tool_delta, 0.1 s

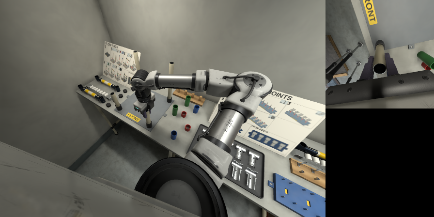R -88 485 364, -1 100 0, 54 0 84, 27. Base. Camera 621, 0 77 64, 100 0 0

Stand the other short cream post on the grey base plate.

R500500504500500500489 B500500500
